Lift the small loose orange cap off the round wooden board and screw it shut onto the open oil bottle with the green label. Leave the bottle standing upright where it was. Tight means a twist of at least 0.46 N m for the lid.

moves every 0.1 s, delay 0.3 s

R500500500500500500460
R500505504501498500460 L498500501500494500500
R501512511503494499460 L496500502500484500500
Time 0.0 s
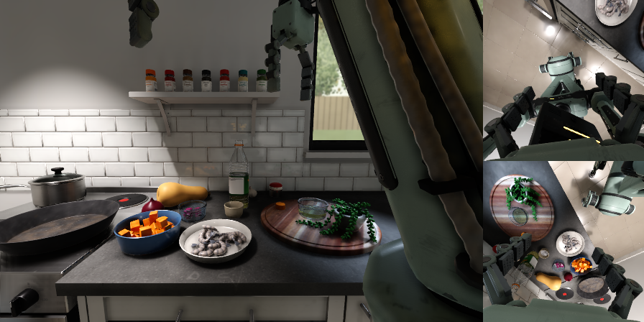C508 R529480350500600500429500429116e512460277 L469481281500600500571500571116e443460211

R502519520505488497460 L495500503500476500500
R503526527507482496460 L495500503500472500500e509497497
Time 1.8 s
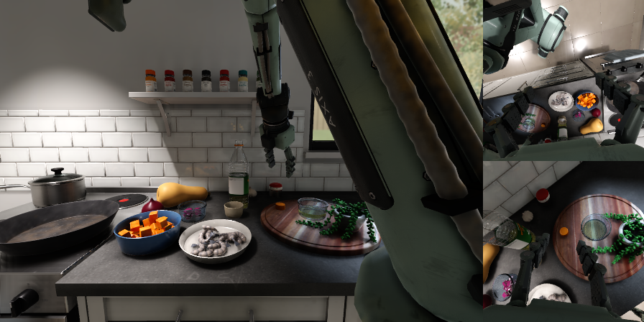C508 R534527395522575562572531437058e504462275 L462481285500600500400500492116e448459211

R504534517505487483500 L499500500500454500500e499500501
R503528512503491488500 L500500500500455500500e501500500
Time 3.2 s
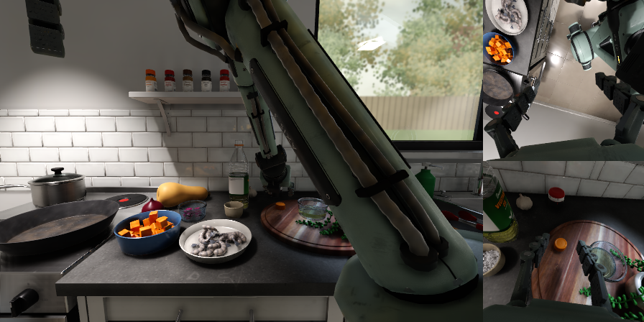C508 R537550408526558577595500468058e500468292 L462481285500600500554500416116e447459211

R502507507
R504515514
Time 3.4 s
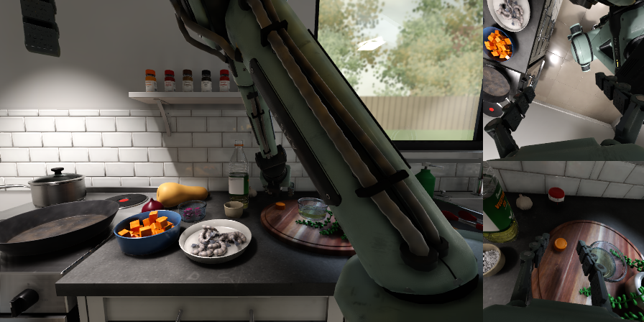C508 R537550408526558577595500468058e500468292 L462481285500600500560500420116e448459211

R504522516
R503525515
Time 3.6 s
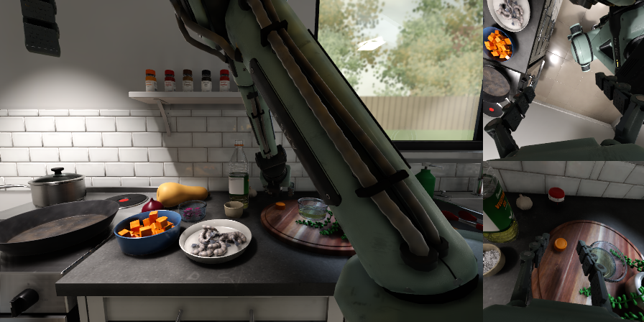C508 R537550408526557578595500468058e500468292 L462481285500600500560500420116e448459211

R503523509
R501517504
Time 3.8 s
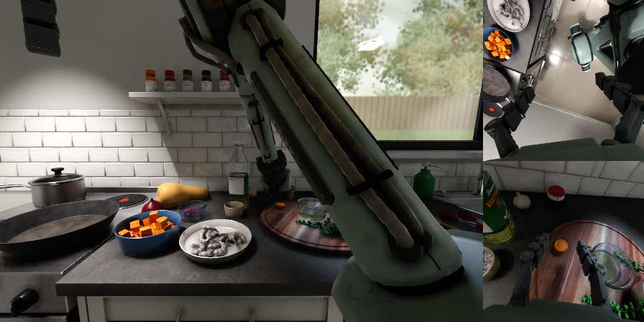C508 R538554412526558577595500468058e500470296 L462481285500600500559500420116e448459211

R500509501
hold
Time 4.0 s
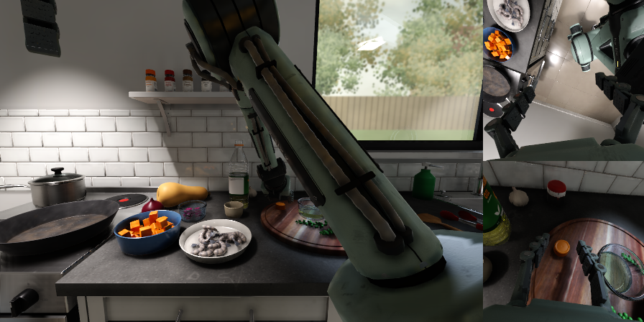C508 R539560415526558577595500468058e500473302 L462481285500600500559500420116e448459211

hold
R500500500500500500460
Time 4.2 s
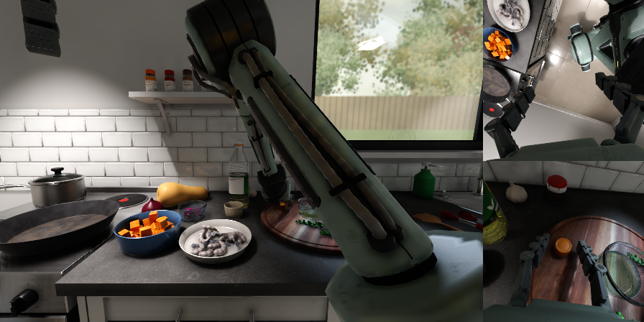C508 R539562415526558577595500468058e500475305 L462481285500600500559500420116e448459210

R500500500500500500460
R500500500500500500460
hold
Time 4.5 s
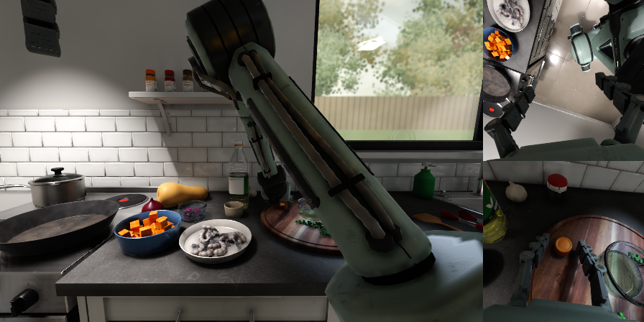C508 R539563415526558577595500468058e500475305 L462481285500600500559500420116e448459211

R500499500500500500460
R500499500500500500462
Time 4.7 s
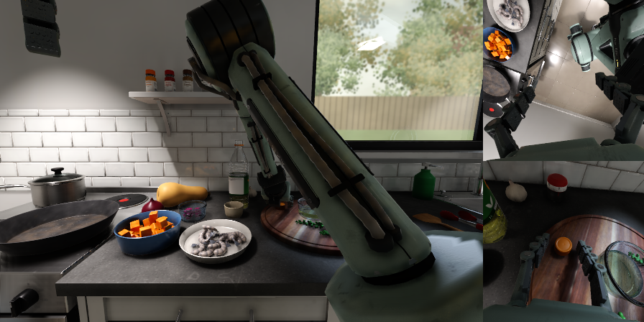C508 R539563415526558577595500468055e500475305 L462481285500600500559500420116e448459211

hold
hold
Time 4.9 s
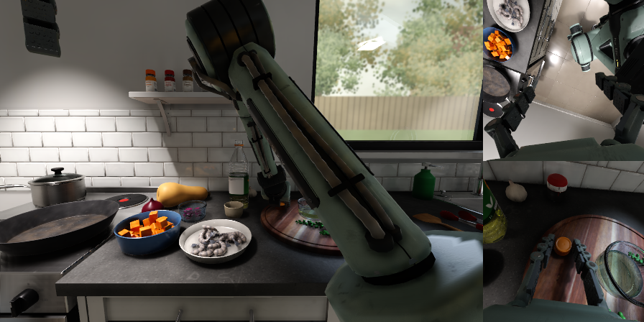C508 R539563415526558577595500468038e500475305 L462481285500600500559500420116e448459211

hold
hold
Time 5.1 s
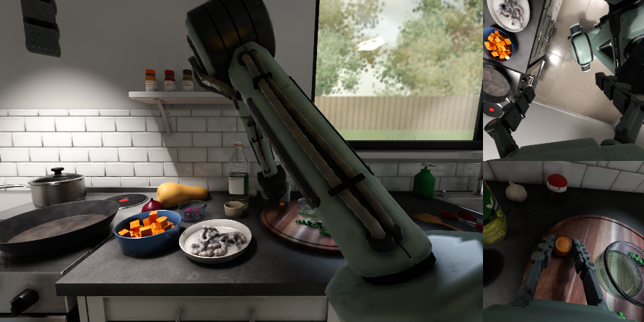C508 R539563415526558577595500468035e500475305 L462481285500600500559500420116e448459211

R500491500
R500480500
R499470499500499500500
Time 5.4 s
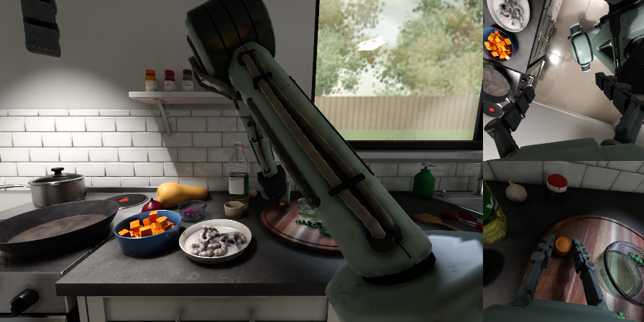C508 R539563415526558577595500468035e500475305 L462481285500600500559500420116e448459211

R498463500500498500500
R495456501500495500500
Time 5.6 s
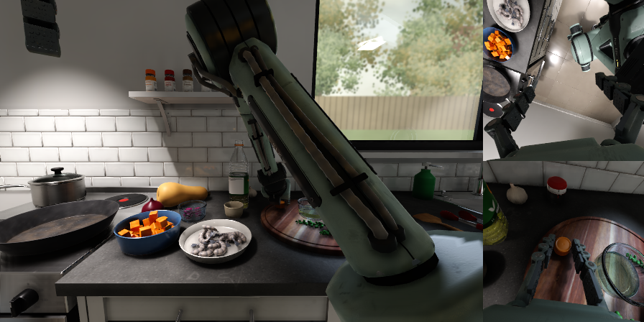C508 R539560415526557578595500468035e500474304 L462481285500600500559500420116e448459211

R491452501500492500500
R486452501500490500500
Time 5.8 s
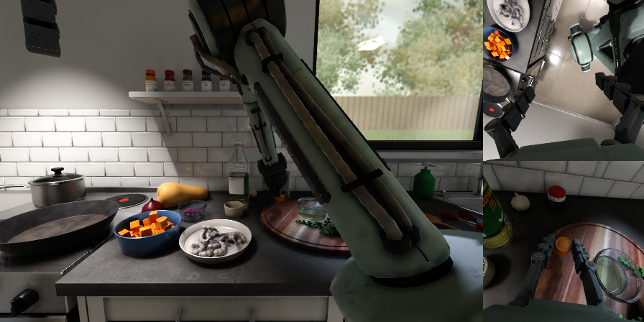C508 R538553415525557578595500469035e502472301 L462481285500600500559500420116e448459211

R482453502500489500500
R481453503500488500500
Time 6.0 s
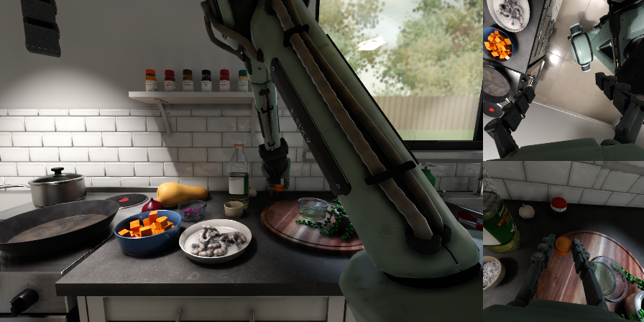C508 R537542415522557579596500473035e506467296 L462481285500600500559500420116e448459211

R480453503500487500500
R479454503501487501500e533492490
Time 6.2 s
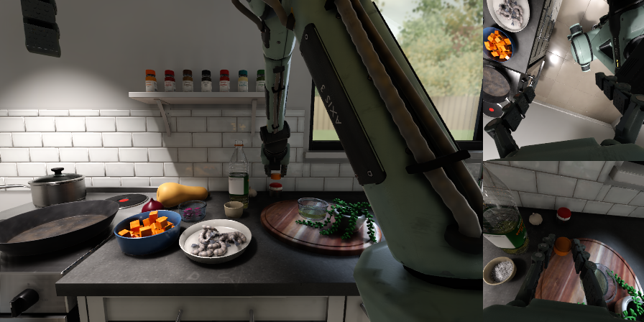C508 R533532416516558580598500481035e513463291 L462481285500600500559500420116e448459211

R478455504501487501500e523496494
R476457507500487500500e511499501 L499500500
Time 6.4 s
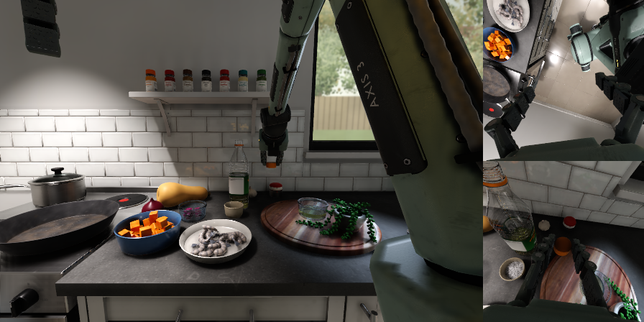C508 R529521416508558581600499490035e520459286 L462481285500600500559500420116e448459211

R473459512500488500500e501502508
R469469520501489500500e490506519
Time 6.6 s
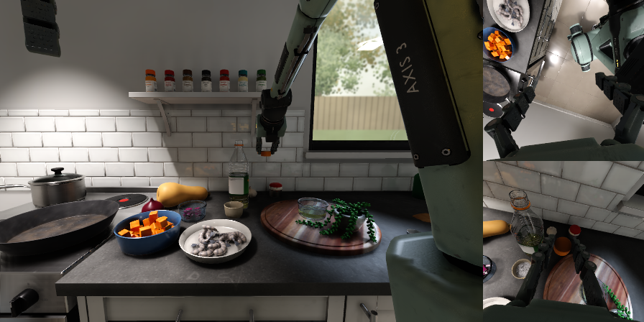C508 R524511417500557582600500500035e527457284 L462481285500600500559500420116e448459211

R467480526501491501500e482510527
R469492529501494501500e477514529
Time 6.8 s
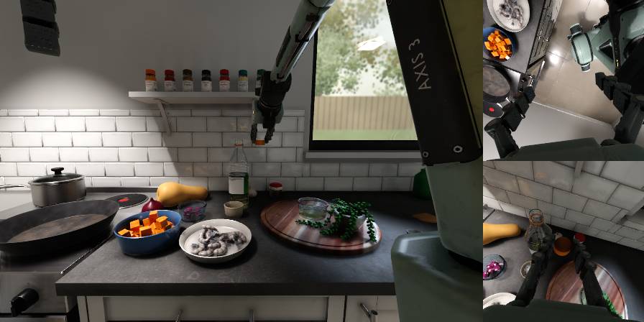C508 R520503418494558581600500508035e529457284 L462481285500600500559500420116e448459211

R474500527501497500500e475516527
R481506521e479514520
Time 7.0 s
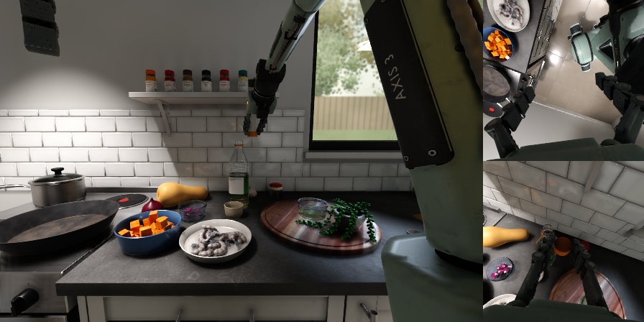C508 R513496422487558580599500516035e527458288 L462481285500600500559500420116e448459211

R488508514e484510513
R495506506e491505506
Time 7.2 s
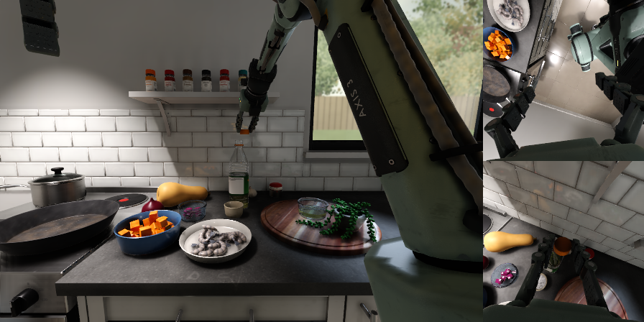C508 R505493430482558580598500522035e522461295 L462481285500600500559500420116e448458211

R499502501
hold
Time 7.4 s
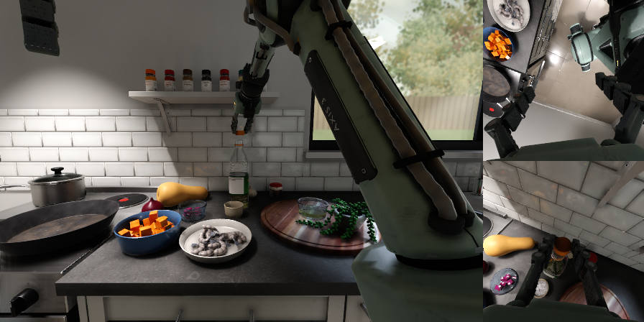C508 R501495434482558580597500522035e517465300 L462481285500600500559500420116e448459211

hold
R501503497
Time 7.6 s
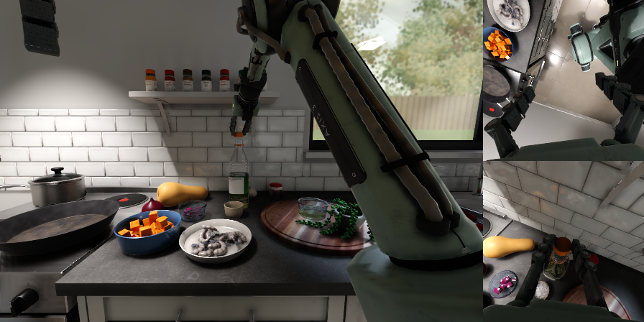C508 R500496435482557580598500522035e515466301 L462481285500600500559500420116e448459210

R502506494e497498493
R501506495e495499495
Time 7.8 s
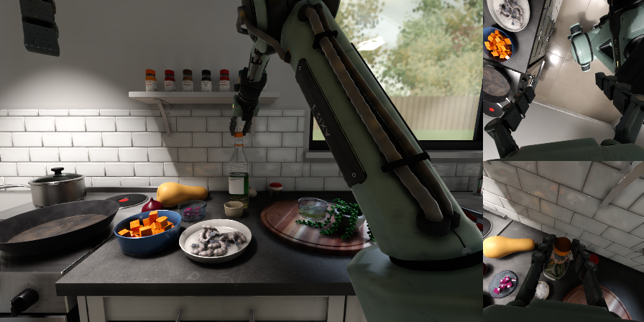C508 R500496435482557580598500522035e515466301 L462481285500600500559500420116e448459211

R500505498e495501499
R501504500e495502501
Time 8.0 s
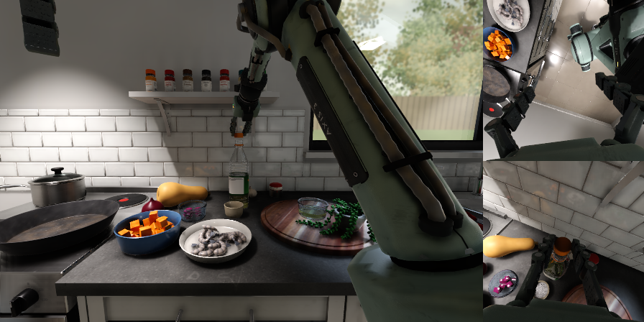C508 R501497434482557580598500522035e515466300 L462481285500600500559500420116e448459211

R501503501e495502501
R500503500e495502500
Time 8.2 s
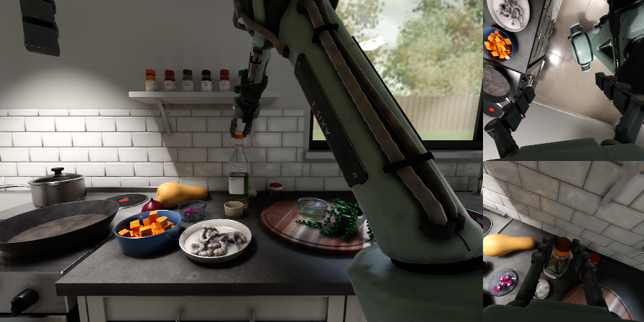C508 R501498433482557580598500522035e514466299 L462481285500600500559500420116e448459211

R500504500e495502500
R500503500
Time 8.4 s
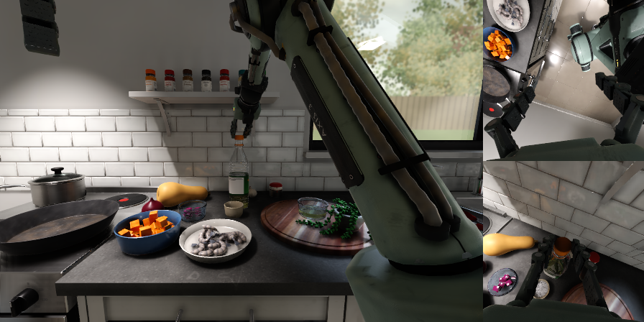C508 R501499433482557580598500522035e513466299 L462481285500600500559500420116e448459211

hold
hold
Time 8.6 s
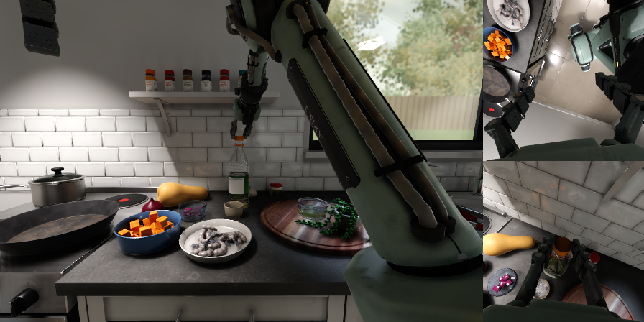C508 R501500433482557580598500522035e512466299 L462480285500600500559500420116e448458211

hold
R500502500
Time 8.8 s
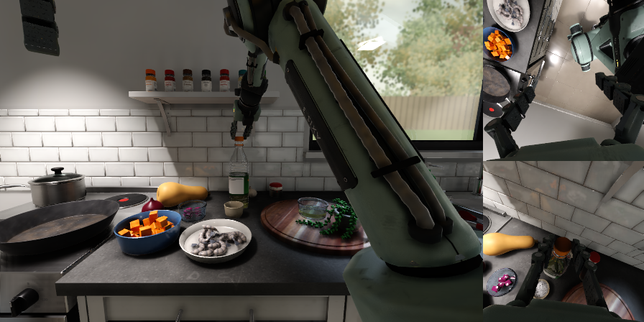C508 R501500433482557580598500522035e511467299 L462480285500600500559500420116e448459211

R500504500e495502500
R500505500e493503500
R499504500e494502500
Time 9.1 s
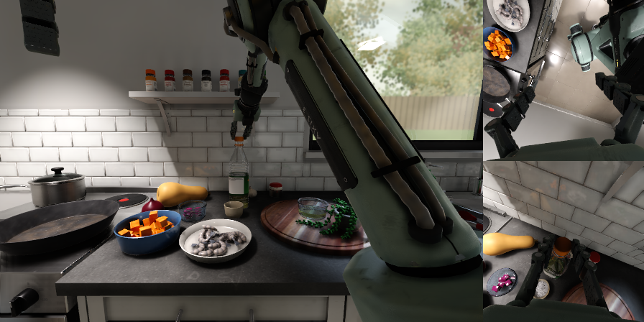C508 R501500433482557580598500522035e511467299 L462481285500600500559500420116e448459211

R500501500e495502500
R500500500500500500537e495502500
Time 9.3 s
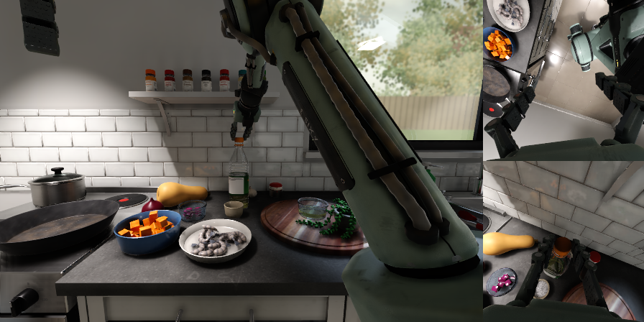C508 R501501433482557580598500522035e510467299 L462480285500600500559500420116e448459211

Re497501500
hold
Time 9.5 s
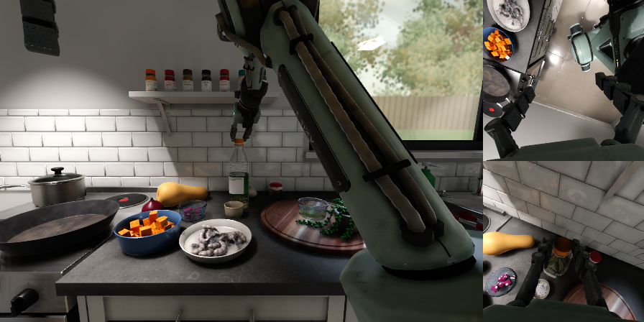C508 R501502433482557580598500522035e509468299 L462481285500600500559500420116e448459211

hold
hold
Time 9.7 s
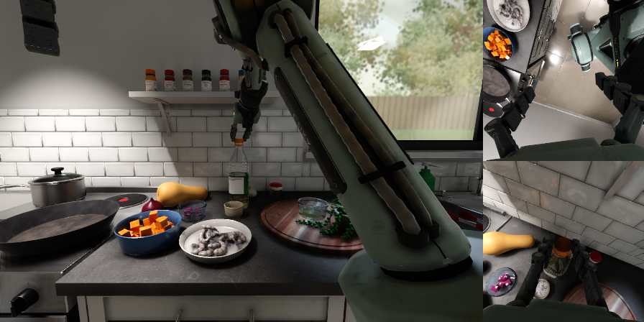C508 R501502433482557580598500522035e508468299 L462481285500600500559500420116e448459211

hold
hold
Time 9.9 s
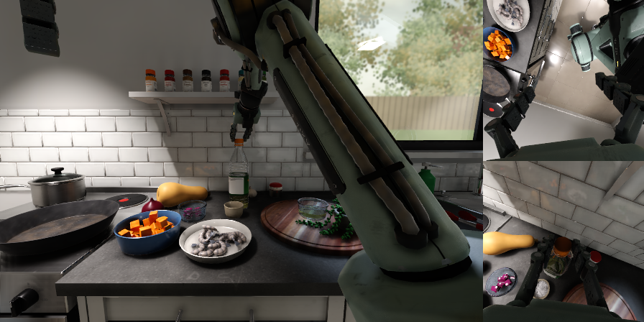C508 R501502433482557580598500522040e507468299 L462481285500600500559500420116e448459211

hold
R501500498500500500540
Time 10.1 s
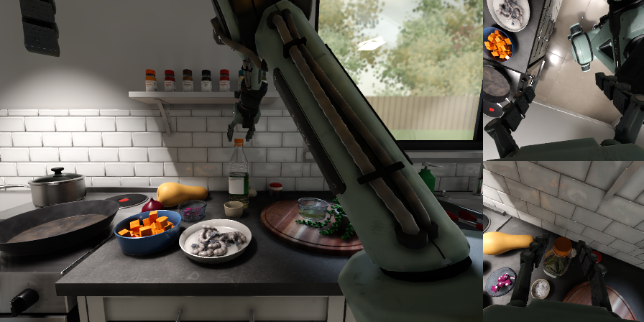C508 R501502433482557580598500522065e507468299 L462481285500600500559500420116e448459211

R503500490500500500540e496497490
R504499479501500500540e492495480
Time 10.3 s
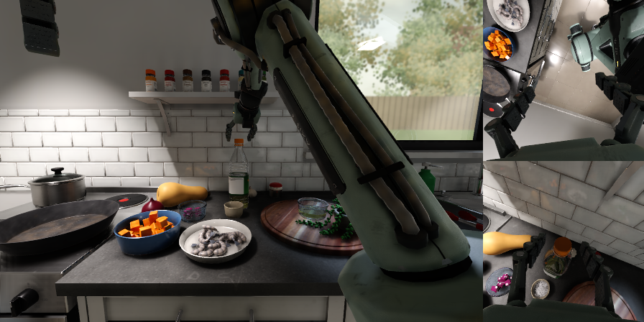C508 R501502433482557580598500522072e507468299 L462481285500600500559500420116e448459211

R506499470504500501540e492491468
R507502467507500502539e496489462
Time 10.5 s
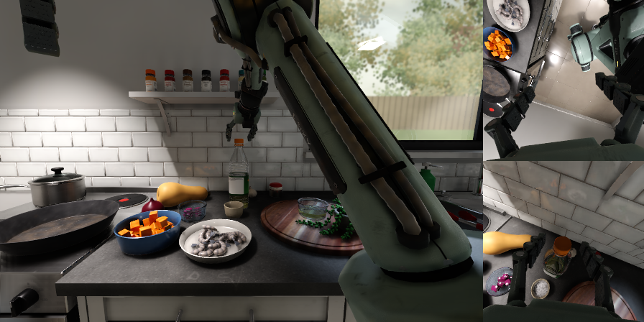C508 R501502432482557580598500522072e508468299 L462481285500600500559500420116e448459211

R507508473509500502500e505488468
R505513482509500502500e522486478
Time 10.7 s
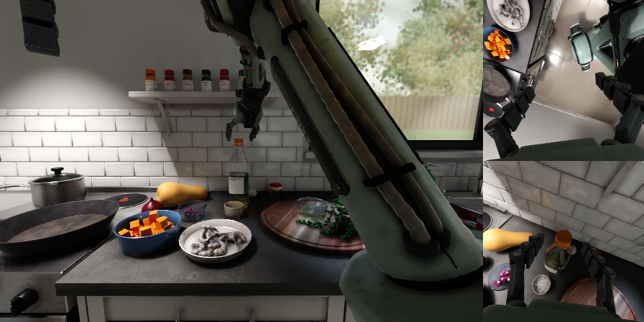C508 R502502427482556581598500522082e506467294 L462481285500600500559500420116e448458211

R504514487509500502500e543483486
R502515488506499501500e541487493
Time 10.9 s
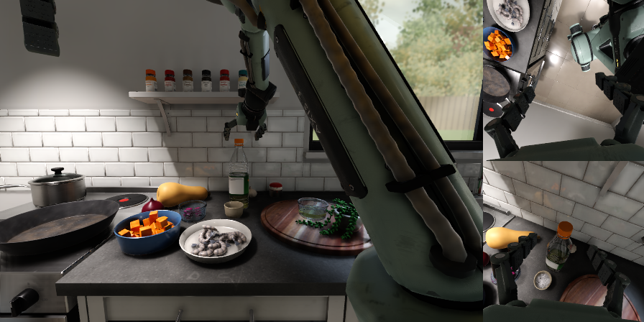C508 R504503420481550585598500522108e505464286 L462481285500600500559500420116e448459211

R500514492504499501500e515496498
R500513498504500501500e490503501
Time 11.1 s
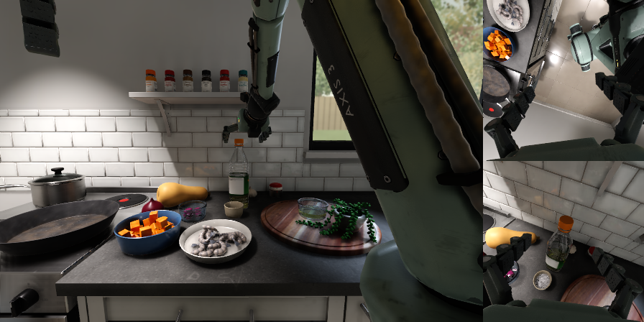C508 R505506416480543588598500522116e510461280 L462481285500600500559500420116e448459211

R501513500504501500500e473508502
R501510500505500501500e463512501
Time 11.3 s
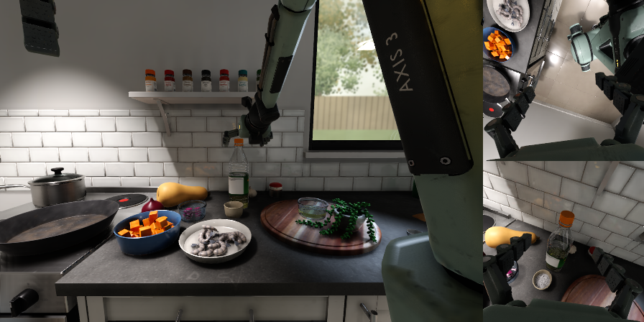C508 R505509414479539590597501522116e520458278 L462481285500600500559500420116e448459211

R500508499505500501500e463514502
R500509499505500501500
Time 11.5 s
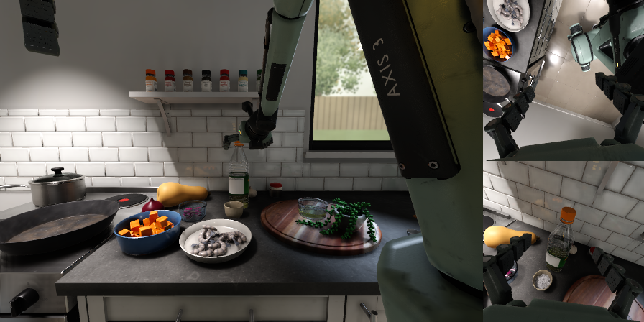C508 R505512413479536591598500522116e518458278 L462481285500600500559500420116e448459211

R500516500506500501500
R500526500509500502500
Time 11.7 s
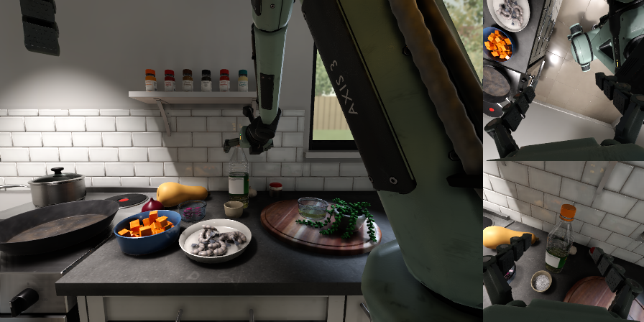C508 R505514413479532592597500522116e509461279 L462480285500600500559500420116e448459211

R499529501509500502500e461530519
R500525503506501501500e476522518
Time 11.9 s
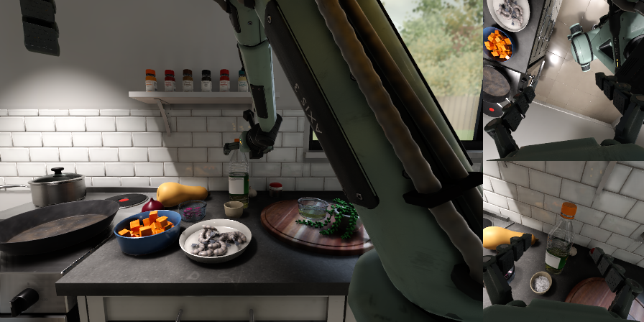C508 R506516413479528594597500522116e502464279 L462481285500600500559500420116e448459211

R501516503503501500500e487514512
hold
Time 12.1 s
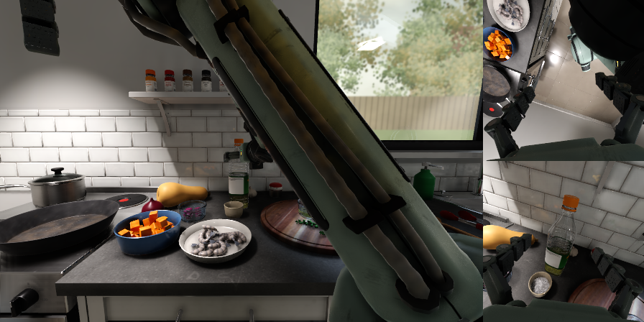C508 R505523413478521595597500523116e492470283 L462481285500600500559500420116e448459211

hold
R500500499
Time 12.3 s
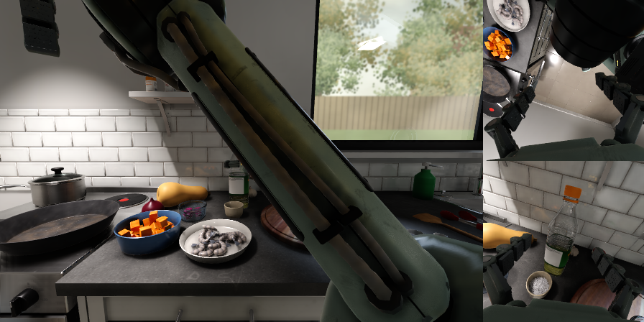C508 R505528414478518596598500522116e487475287 L462481285500600500559500420116e448459211

hold
R499504504
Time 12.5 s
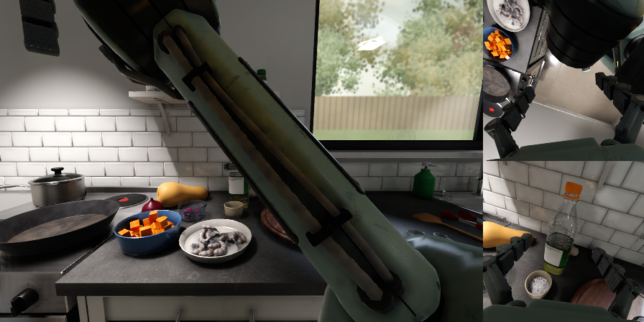C508 R505528414479517596598500522116e486477288 L462481285500600500559500420116e448459211

R497510512
R495516519
